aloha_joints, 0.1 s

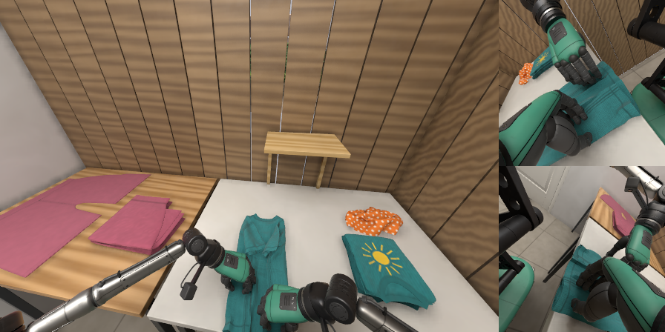R joints 21 45 -55 122 57 -57 -29, 287 -25 820, 0 3 -100, 10 99 3, 22, tips 15 28 124, 21 65 125, 4 65 125, -12 66 122, -28 68 109. L joints 22 45 -44 110 72 -63 -47, 357 90 818, 0 -2 -100, -8 100 -1, 22, tips 15 -28 124, 21 -65 125, 4 -65 125, -13 -66 121, -28 -68 109. Torso joints 312. Base. Camera 118 14 1392, 85 13 -50, 15 -99 -1
[0.378, 0.787, -0.763, 1.924, 1.250, -1.099, -0.827, 0.23, 0.015, -0.028, 0.124, 0.021, -0.065, 0.125, 0.004, -0.065, 0.125, -0.013, -0.066, 0.121, -0.028, -0.068, 0.109, 0.370, 0.788, -0.966, 2.124, 1.001, -0.994, -0.508, 0.23, 0.015, 0.028, 0.124, 0.021, 0.065, 0.125, 0.004, 0.065, 0.125, -0.012, 0.066, 0.122, -0.028, 0.068, 0.109, 0.312, 0.000, 0.000, 0.000]

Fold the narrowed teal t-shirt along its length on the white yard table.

[0.384, 0.771, -0.772, 1.922, 1.235, -1.100, -0.813, 0.23, 0.015, -0.028, 0.124, 0.021, -0.066, 0.125, 0.004, -0.066, 0.125, -0.013, -0.066, 0.121, -0.027, -0.067, 0.109, 0.376, 0.766, -0.974, 2.117, 0.984, -1.002, -0.495, 0.23, 0.015, 0.028, 0.124, 0.021, 0.066, 0.125, 0.004, 0.065, 0.125, -0.013, 0.065, 0.122, -0.028, 0.068, 0.109, 0.312, 0.000, 0.000, 0.000]
